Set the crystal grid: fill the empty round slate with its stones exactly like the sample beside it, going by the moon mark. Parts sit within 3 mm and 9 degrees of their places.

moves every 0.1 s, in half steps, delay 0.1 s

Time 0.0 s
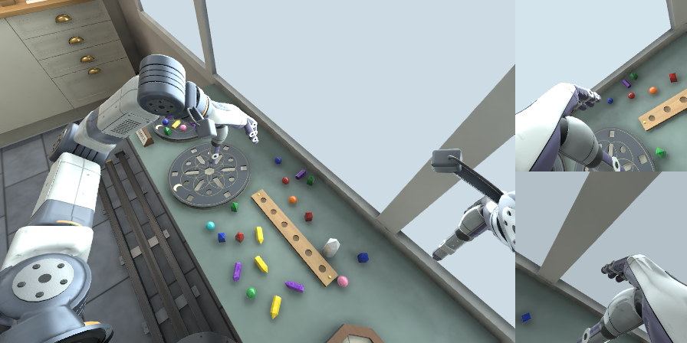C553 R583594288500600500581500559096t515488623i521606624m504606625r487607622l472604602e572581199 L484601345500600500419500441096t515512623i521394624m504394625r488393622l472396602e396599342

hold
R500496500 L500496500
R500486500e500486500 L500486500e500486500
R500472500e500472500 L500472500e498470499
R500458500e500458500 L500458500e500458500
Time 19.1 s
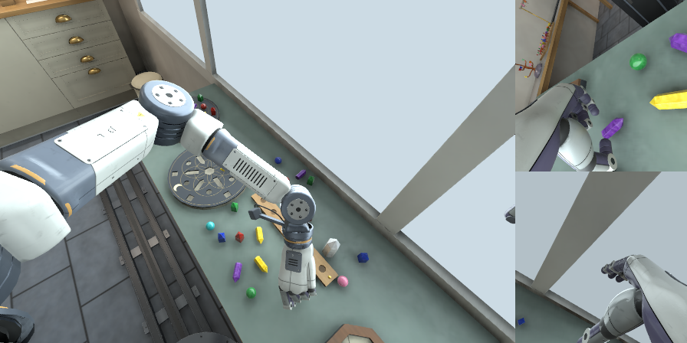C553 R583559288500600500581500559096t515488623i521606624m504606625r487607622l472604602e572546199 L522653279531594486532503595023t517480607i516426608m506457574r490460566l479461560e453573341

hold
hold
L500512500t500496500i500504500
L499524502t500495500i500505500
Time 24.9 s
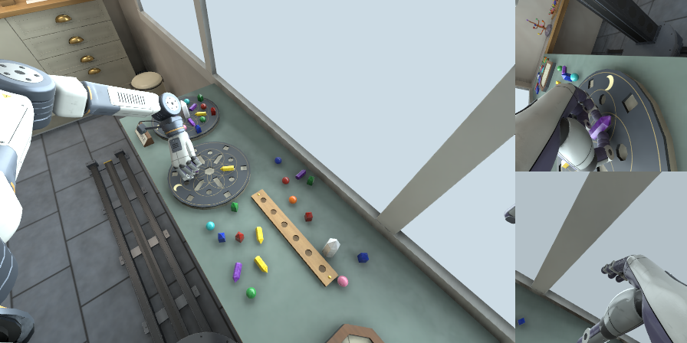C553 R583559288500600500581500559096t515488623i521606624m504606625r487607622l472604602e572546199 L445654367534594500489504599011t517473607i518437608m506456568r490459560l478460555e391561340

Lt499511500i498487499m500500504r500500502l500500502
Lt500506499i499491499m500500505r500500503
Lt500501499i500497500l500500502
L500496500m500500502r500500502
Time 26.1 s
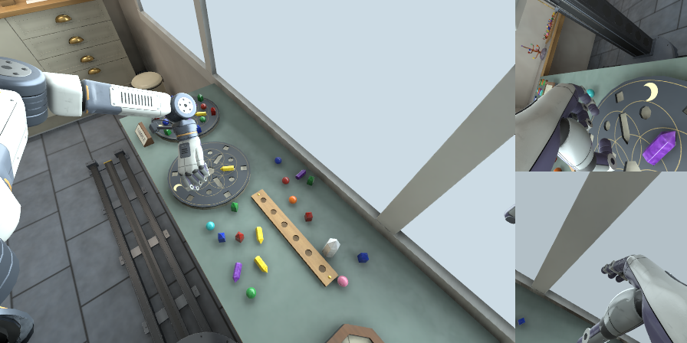C553 R583559288500600500581500559096t515488623i521606624m504606625r487607622l472604602e572546199 L459646348533594492515503599023t516480606i517427607m506457574r490460566l478461559e391560340

L577500399498542499500l501500500e562508524
L579500400498540499500e574512524
L577500399498540499500e581516522
L580500398500540500500e593516520
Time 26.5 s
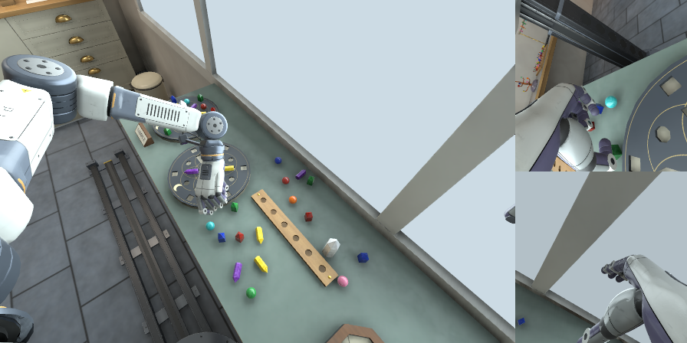C553 R583559288500600500581500559096t515488623i521606624m504606625r487607622l472604602e572546199 L476646324529594482546503589023t516480606i517427607m506457574r490460566l479461559e405562345

L580500398500540500500e603520516
L580504398500540500500e614522509
L577514399498540499500e621526501
L572522407498538499500e621526492
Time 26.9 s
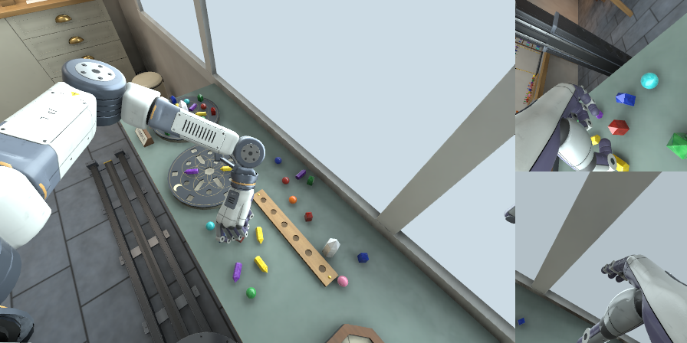C553 R583559288500600500581500559096t515488623i521606624m504606625r487607622l472604602e572546199 L492647303522594474569504573023t516480606i517427607m506457574r490460566l479461559e427566347

L563528419500532500500
L547528439500524500500
L533524459500516500500
L517516479
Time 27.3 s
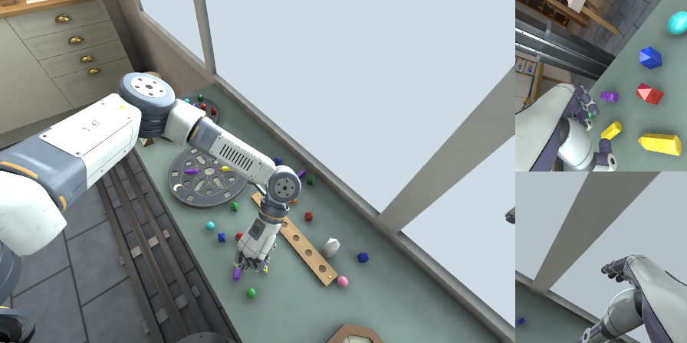C553 R584559288500600500581500559096t515488623i521606624m504606625r487607622l472604602e572546199 L500652292518594471579504562023t516480606i517427607m506457574r490460566l479461559e446572343

L507508492501504498500
hold
hold
hold
L500512500498498499500t500495500i500505500
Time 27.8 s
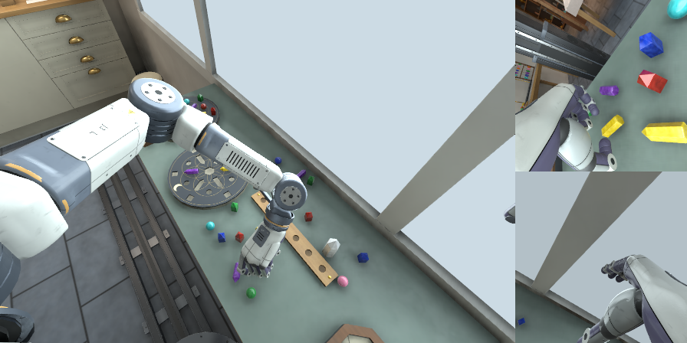C553 R583559288500600500581500559096t515488623i521606624m504606625r487607622l472604602e572546199 L501653291518594471580503560023t516480606i517427607m506457574r490460566l479461559e447572343

L499524502
L497528501t501496500
L500522500t501498500i501505500
L500514500t501498500i501505500
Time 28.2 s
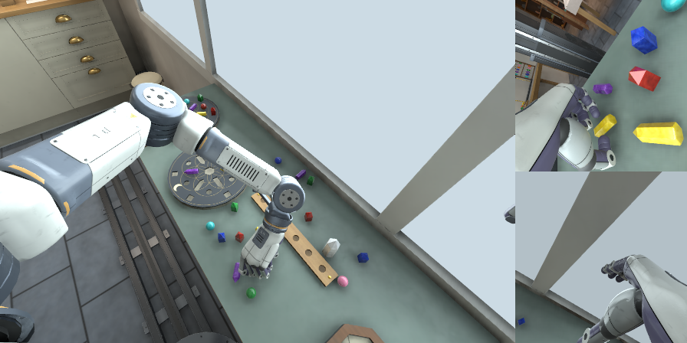C553 R583559289500600500581500559096t515488623i521606624m504606625r487607622l472604602e572546199 L501658292518594470579504561016t517475606i517432607m506457574r490460566l479461559e447575342

L500508500t500503500
Lt499504500i500505500e506494500
Li500505500
hold
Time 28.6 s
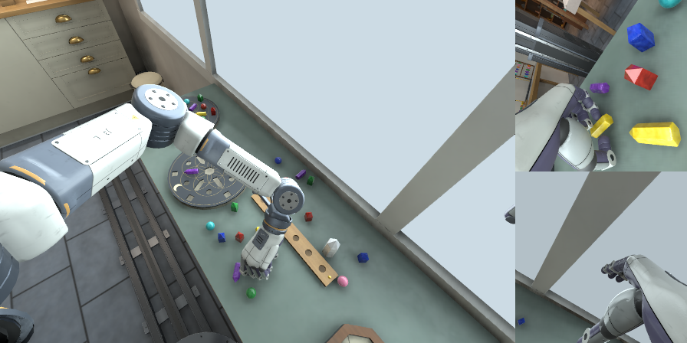C553 R583559288500600500581500559096t515488623i521606624m504606625r487607622l472604602e572546199 L501659291518594471579503561015t517477606i518438607m506457574r490460566l479461559e448574342

Li500504501
Li500504501
Li500504501
Li500505500
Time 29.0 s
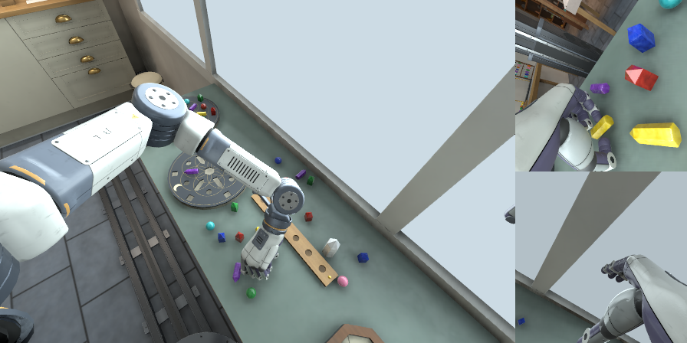C553 R583559288500600500581500559096t515488623i521606624m504606625r487607622l472604602e572546199 L501658291518594471579504561014t516478606i518442608m506457574r490460566l479461559e448574342

Li500505500
Li500505500
Li500504500
Lt500498500i500501500r500500499
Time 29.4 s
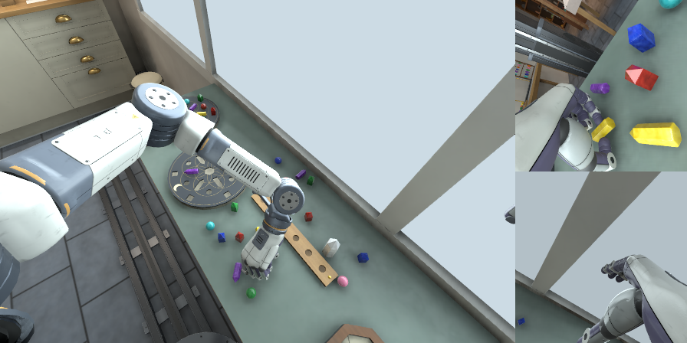C553 R583559288500600500581500559096t515488623i521606624m504606625r487607622l472604602e572546199 L501658291518594471579504561012t516478606i519447607m506457574r490460566l479461559e448574342

Lt500497500i500501499m500500497r500500497l500500498
Lt500496499i500501499
Lt501497499m500500497r500500497l500500497
Li500502500m500500497r500500497
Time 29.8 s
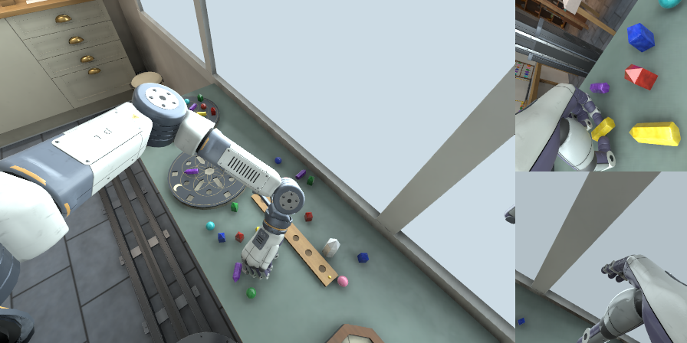C553 R583559288500600500581500559096t515488623i521606624m504606625r487607622l472604602e572546199 L501659291518594471579503561009t516475606i519446607m507456571r490460563l479461557e448574342

Lt501499500m500500497l501499498
Lm500500497r500499498l500499498
hold
L500502500
L499492502500498500500
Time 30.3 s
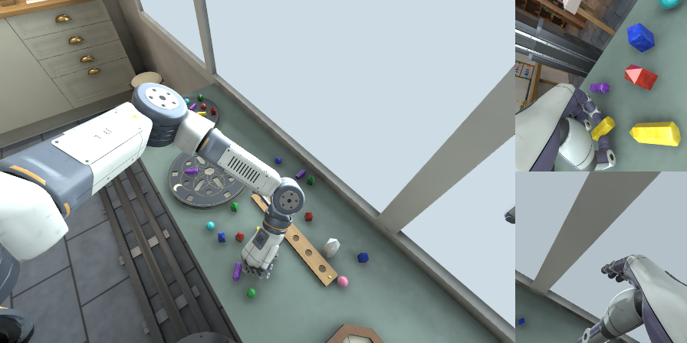C553 R583559288500600500581500559096t515488623i521606624m504606625r487607622l472604602e572546199 L501658291518594471579503561009t517475606i519446607m507456568r490459561l478460555e448574342

L495482507500494500500
L483464521500480500500r500499499
L469452537500464500500i501503498
L450444558500444500500r500499500
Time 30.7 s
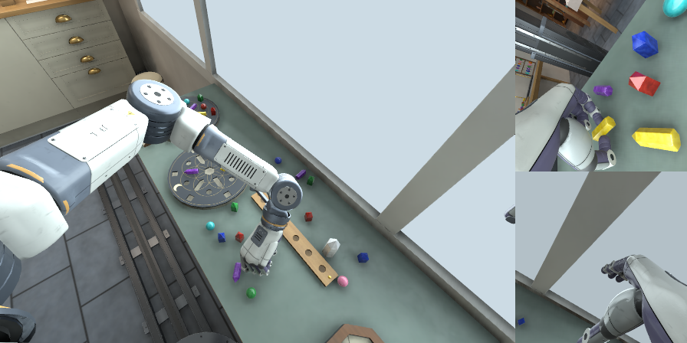C553 R584559288500600500581500559096t515488623i521606624m504606625r487607622l472604602e572546199 L499654294521594473573503568009t517475607i519446608m507456567r490459560l478460554e439571345

L437446575500428500500t499499499e345458514
L425456589500414500500e324456497
L424470593498408499500e322458477
L421484596498404499500e333464460
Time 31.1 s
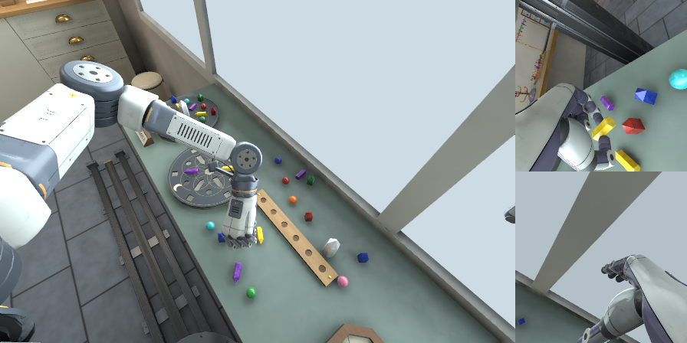C553 R583559289500600500581500559096t515488623i521606624m504606625r487607622l472604602e572546199 L487644310532594487530503595009t516475606i519446608m507456567r490458560l478460554e406562345

L423496595500406500500e352464450
L422502597500406500500
L423508595500406500500
L425518596500406500500
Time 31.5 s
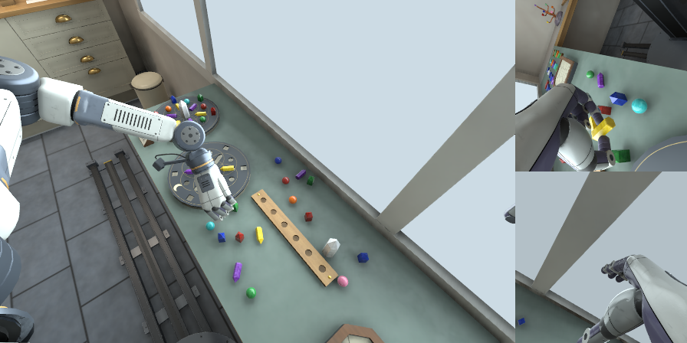C553 R583559288500600500581500559096t515488623i521606624m504606625r487607622l472604602e572546199 L469643333533594511458504590009t516475606i519446608m507456567r490458560l478460554e379556334

L428528593500408500500
L436536583502420501500
L446538569502434501500
L464532550502452501500
